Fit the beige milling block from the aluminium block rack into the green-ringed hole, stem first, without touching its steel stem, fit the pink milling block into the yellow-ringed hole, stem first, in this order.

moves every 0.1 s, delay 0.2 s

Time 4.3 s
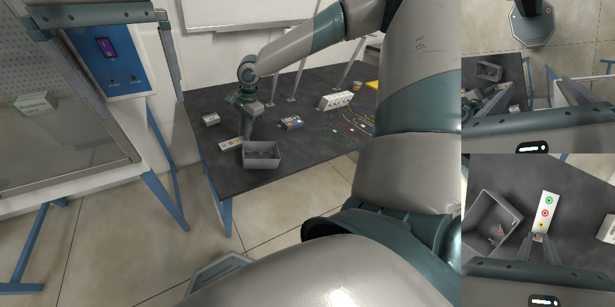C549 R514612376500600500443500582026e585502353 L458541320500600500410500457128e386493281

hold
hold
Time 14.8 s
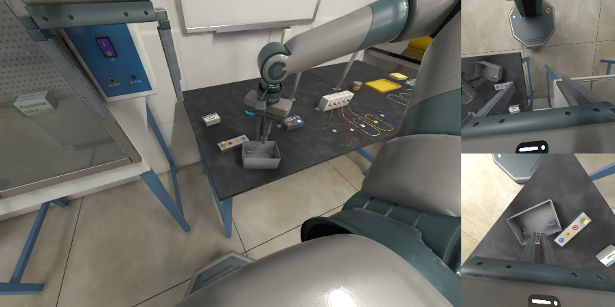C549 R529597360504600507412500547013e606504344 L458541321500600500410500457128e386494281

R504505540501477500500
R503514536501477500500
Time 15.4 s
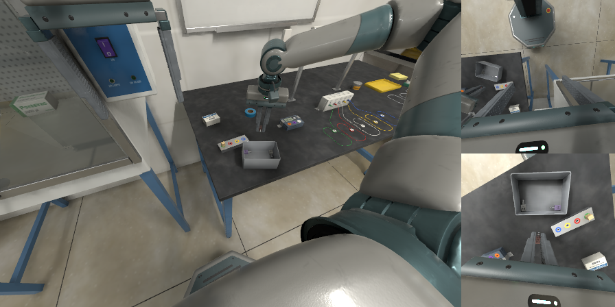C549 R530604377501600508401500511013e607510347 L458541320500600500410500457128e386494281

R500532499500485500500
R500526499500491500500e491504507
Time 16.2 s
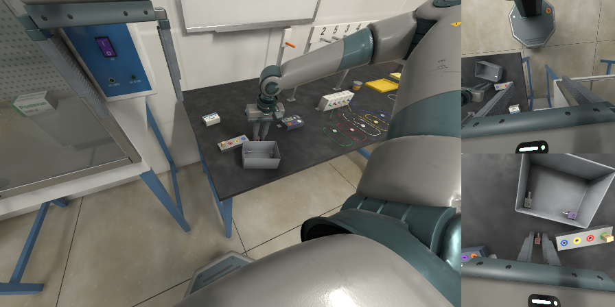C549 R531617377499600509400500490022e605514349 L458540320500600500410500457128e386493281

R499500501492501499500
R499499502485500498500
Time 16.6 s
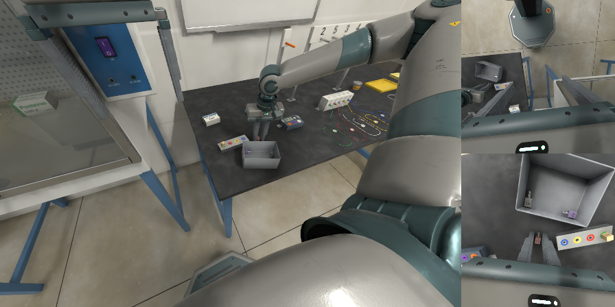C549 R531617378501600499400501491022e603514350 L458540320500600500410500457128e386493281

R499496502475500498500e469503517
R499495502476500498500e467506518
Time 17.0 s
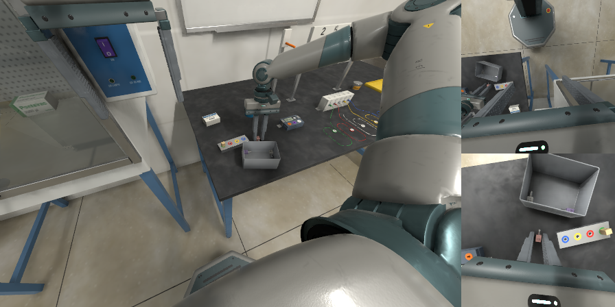C549 R531617379504596472400501490022e595515355 L458541320500600500410500457128e386493281

R499497502475500498500e462522521
R499496502477500499500e460518519
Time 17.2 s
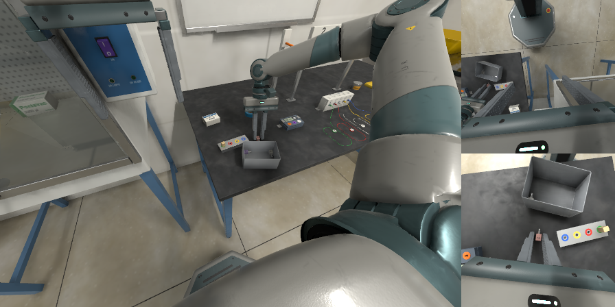C549 R531616379504593462400501490022e590518358 L458541320500600500410500457128e386493281

R499497501483500499500e466511514
hold
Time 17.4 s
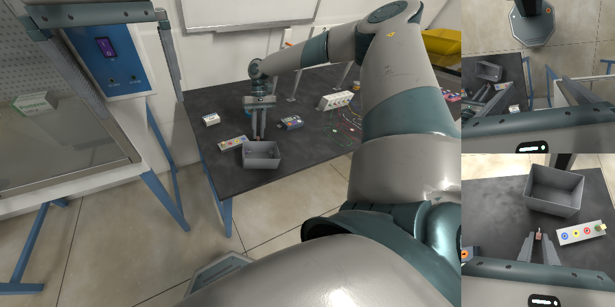C549 R531616380505586450400501490022e584521361 L458541320500600500410500457128e386493281

R499498499
hold
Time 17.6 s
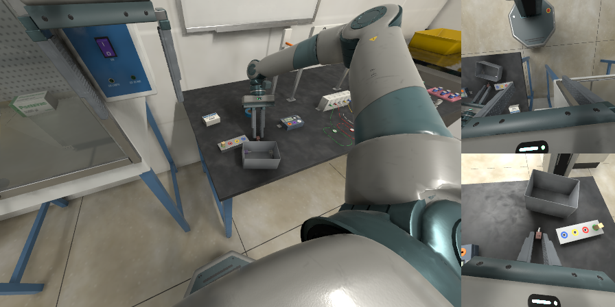C549 R530616380506582443400500490022e580522362 L458541320500600500410500457128e386493280

hold
hold
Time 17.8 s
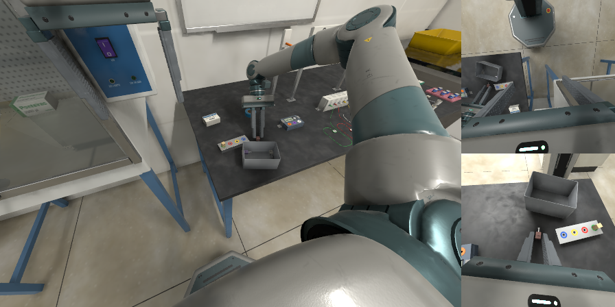C549 R530616380506582443400500490022e579522363 L458541320500600500410500457128e386493281

R500499499500500500478
hold
hold
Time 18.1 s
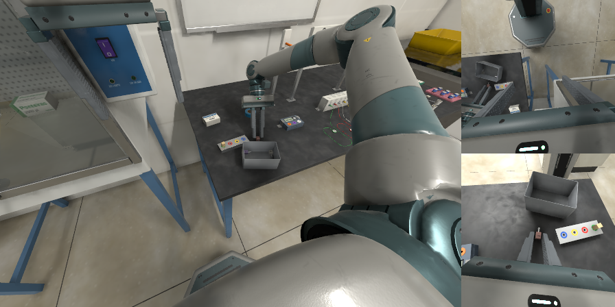C549 R530616380506582443400500490022e579522363 L458541320500600500410500457128e386494281

hold
hold
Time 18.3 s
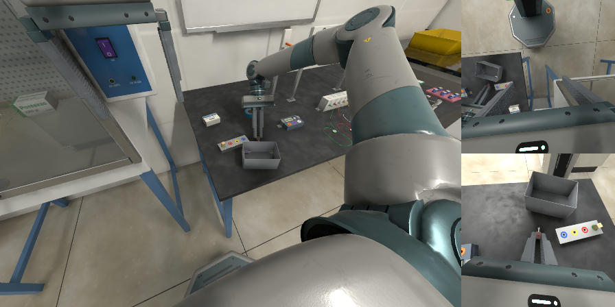C549 R530616380506582443400500490012e579522363 L458541320500600500410500457128e386494281

hold
R498494498502499500500
R497489498505496500500
R496485498510492501500
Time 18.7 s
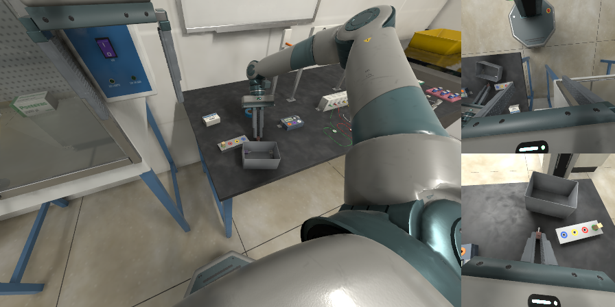C549 R530616380506582443400500490012e579522363 L458541320500600500410500457128e386494281

R496484498514488502500
R497484497516485504500
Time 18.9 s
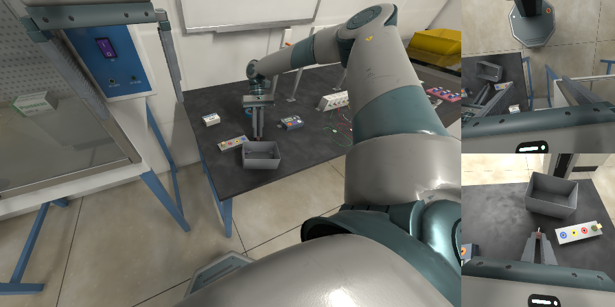C549 R530614380507583445401500488012e580519362 L458541320500600500410500457128e386493280

R497485497517484505500
R497485498518484505500
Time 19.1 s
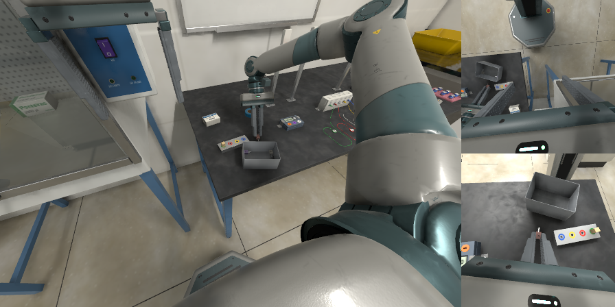C549 R529612380509588453402500481012e582515360 L458541320500600500410500457128e386494281

R496484498518483506500
R495484497518483507500
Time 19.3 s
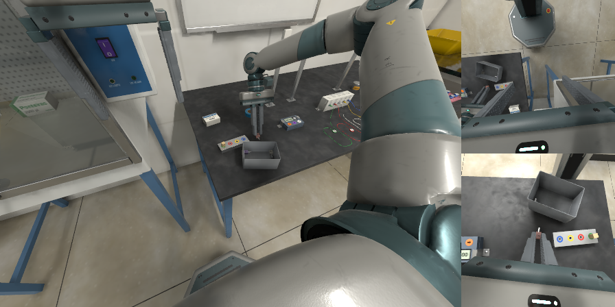C549 R529610380511592462404500472012e585511357 L458541320500600500410500457128e386494281

R493485497517483508500
R492486496517483509500
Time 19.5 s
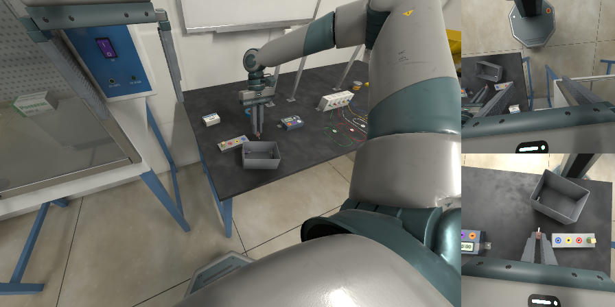C549 R529608380511596473407500463012e588507355 L458541320500600500410500457128e386494281

R491487496516483509500
R490488495516483510500
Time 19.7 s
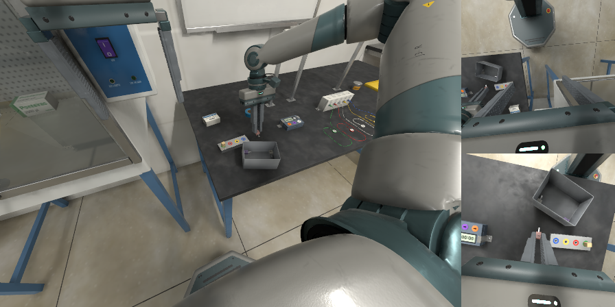C549 R527605379508599486412500452012e592505352 L458541320500600500410500457128e386494281

R489489495516483511500
R487491494515483512500
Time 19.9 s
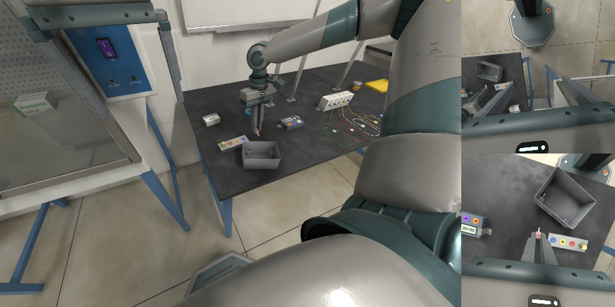C549 R526603379503600496417500444012e596504349 L458541320500600500410500457128e386494281

R487493494514483513500
R486494494514483513500
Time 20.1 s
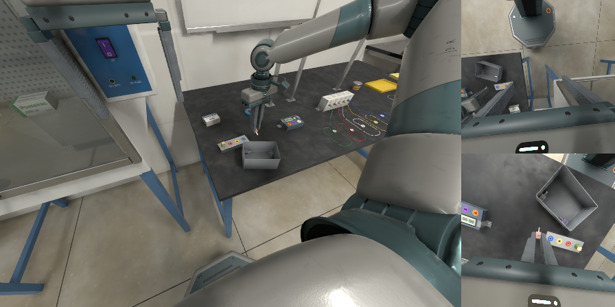C549 R525602378498600502421500438012e601504347 L458541320500600500410500457128e386494281

R486495494513483514500e532521489
R485496494513484515500
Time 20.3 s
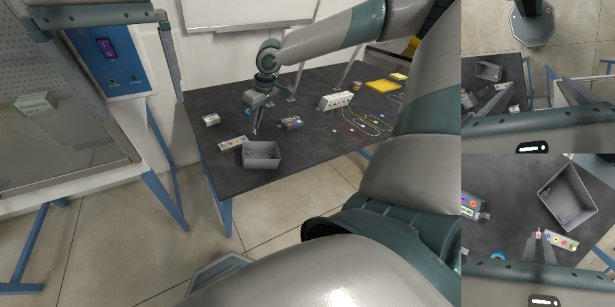C549 R522601377489599511429500429012e606505345 L458541320500600500410500457128e386494281

R486497494512484515500
R486498494511483516500
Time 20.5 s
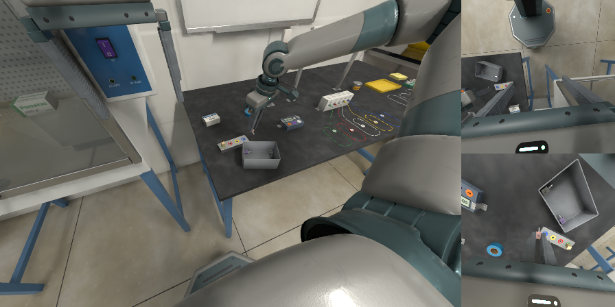C549 R520600377482597516435500424012e611509343 L458541320500600500410500457128e386494281

R485498493511483516500
R485499493510483517500
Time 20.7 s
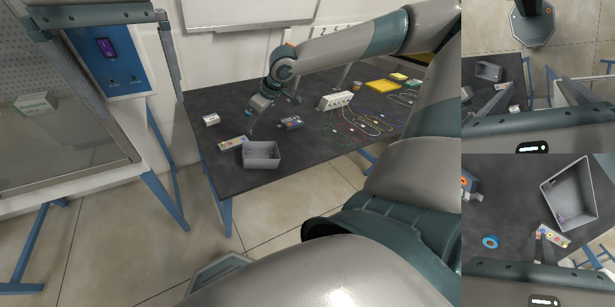C549 R518600376472594520442500419012e617513341 L458541320500600500410500457128e386494281

R485499494509483517500
R486500494508483518500
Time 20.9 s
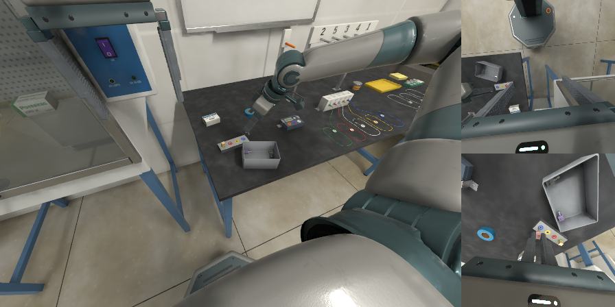C549 R516600375462590522450500414012e622518339 L458541320500600500410500457128e386494281

R486500494507483518500
R486501494506483519500
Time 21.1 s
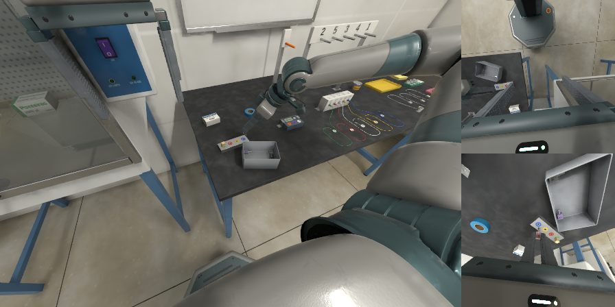C549 R513600374452585522458500409012e626524336 L458541321500600500410500457128e386494281

R487503494506483519500
R489505495505484519500e512526492
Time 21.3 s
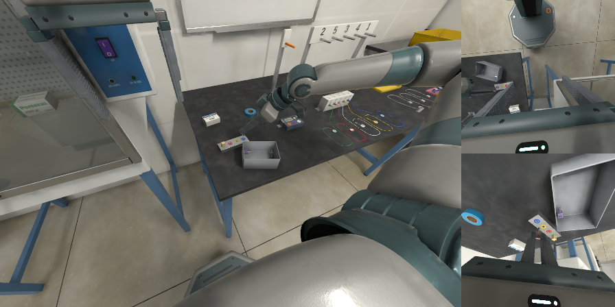C549 R511601373441579520468499405012e630529334 L458541321500600500410500457128e386494281

R492507496504485518500
R495509498503488515500
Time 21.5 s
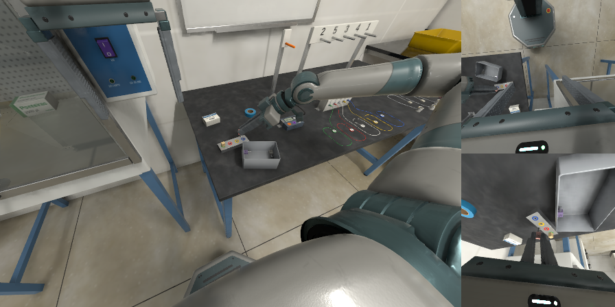C549 R509601373432571515477499403012e633534332 L458541321500600500410500457128e386494281

R498509499503491511500
R499506500502495507500
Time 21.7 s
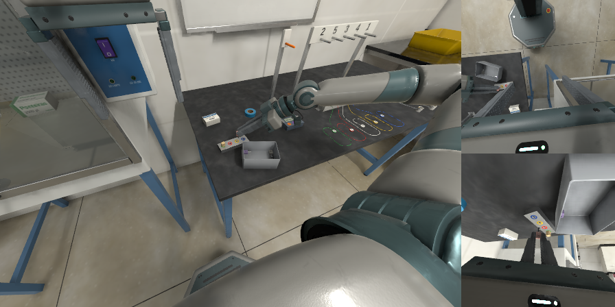C549 R507603372422562509487499401012e634538332 L458541321500600500410500457128e386494281

hold
hold
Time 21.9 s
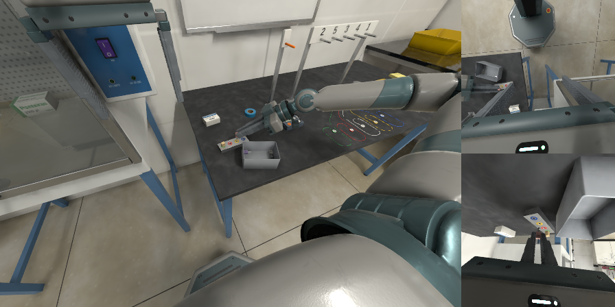C549 R507605372420559507490499400012e635541331 L458541321500600500410500457128e385494281

hold
hold
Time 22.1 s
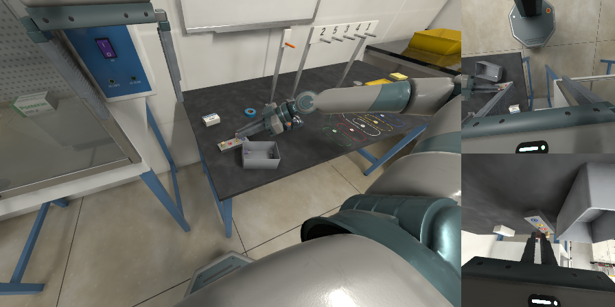C549 R507605372418557507491500400012e635541331 L458541320500600500410500457128e385494281

hold
R500500498e496496503
R500502498501499500500e497495503
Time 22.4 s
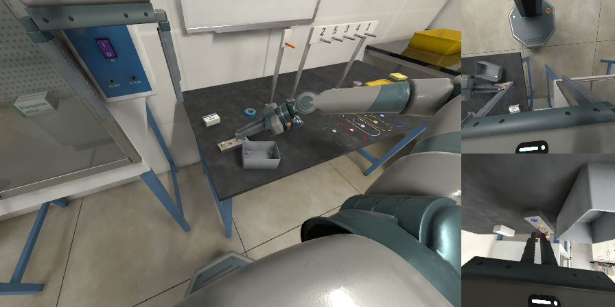C549 R507605372418557507492500400012e635541331 L458541321500600500410500457128e386494281

R499504498
R499506498
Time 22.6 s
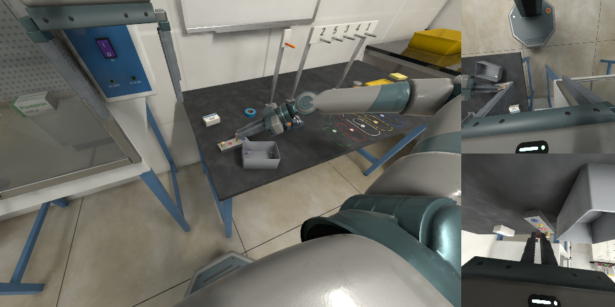C549 R507605372418557507492500400012e635541331 L458541321500600500410500457128e386494281

R499507498e495496505
R500507499e496495504
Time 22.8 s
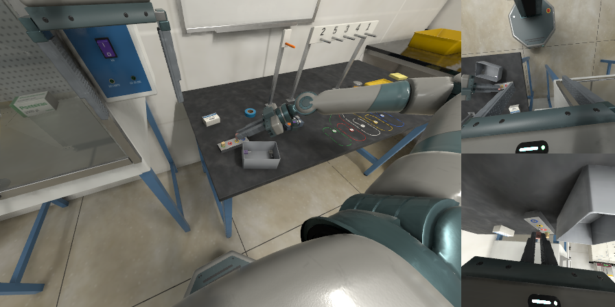C549 R507607372418557506492500400012e634540332 L458541321500600500410500457128e386494281

R500506499
R500506499
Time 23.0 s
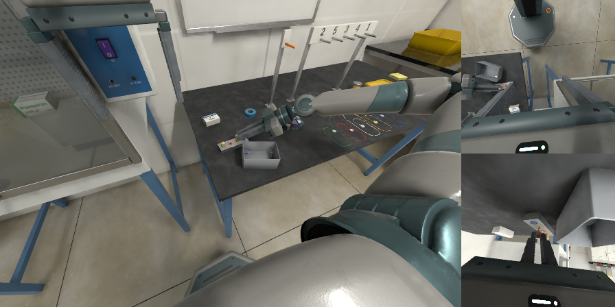C549 R507608372418557506492500400012e634539332 L458541321500600500410500457128e386494281

R500506499
R500507499e495496505
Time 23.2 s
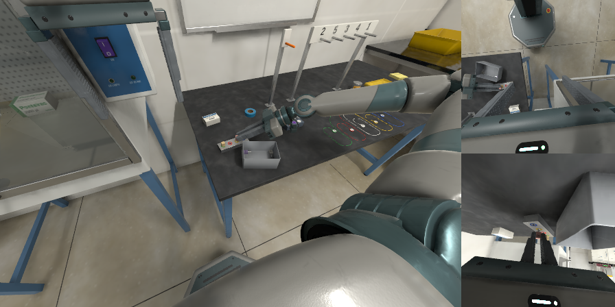C549 R507608372418557506492500400012e633539333 L458541321500600500410500457128e386494281

R500505499
hold
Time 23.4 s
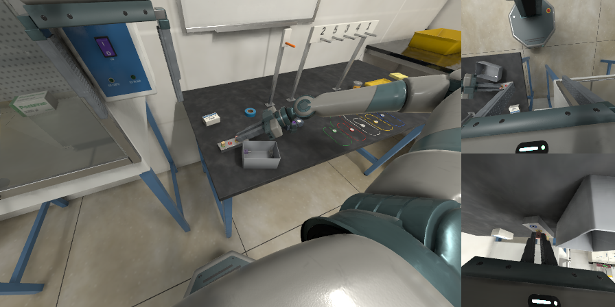C549 R507610372418557506492500400012e633539333 L458540321500600500410500457128e386493281

R500502499
hold
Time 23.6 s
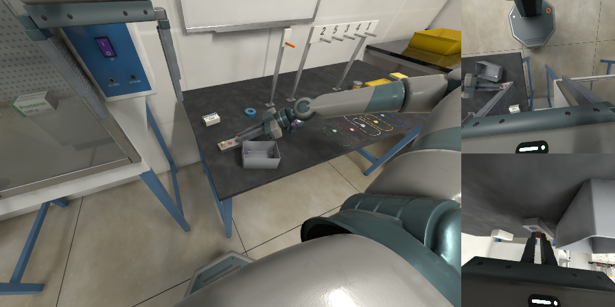C549 R507610372418557506493500400012e633538333 L458540321500600500410500457128e386494281

hold
R500501499500501499510
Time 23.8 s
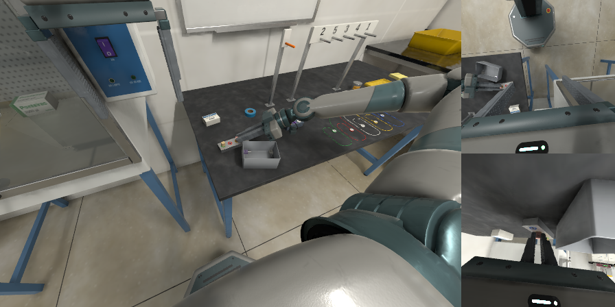C549 R507610372418557506493500400012e633538334 L458541321500600500410500457128e386494281

R501499499
R504490498
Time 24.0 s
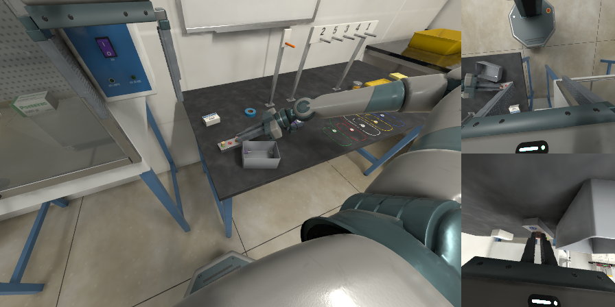C549 R507611372418557507492500400022e633538333 L458541321500600500410500457128e386494281

R510480497
R519469496
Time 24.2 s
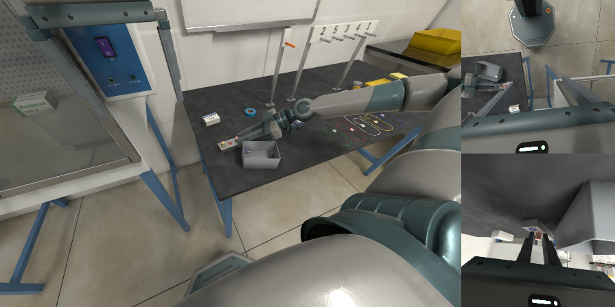C549 R508610372418557507492500400022e633537333 L458541321500600500410500457128e386494281

R525459496500500500527
R530453496
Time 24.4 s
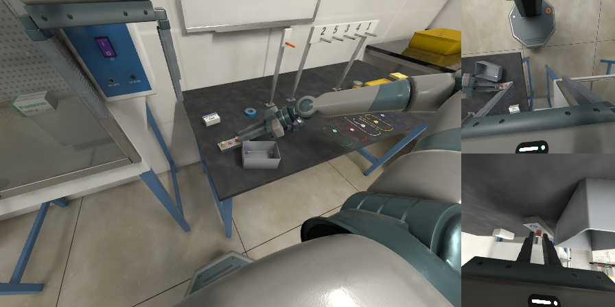C549 R510606372418557507492500400022e636538329 L458541320500600500410500457128e386493281

R531452495
R527458495
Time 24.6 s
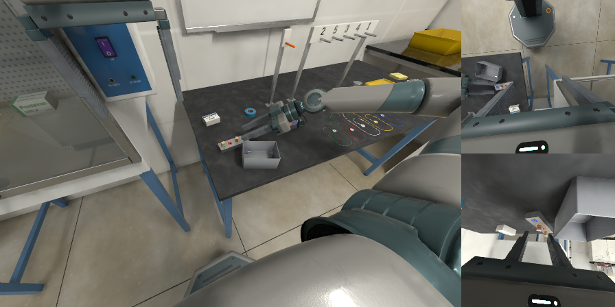C549 R516597372418557507491501400049e641542323 L458540320500600500410500457128e386494281

R521467496
R513479497
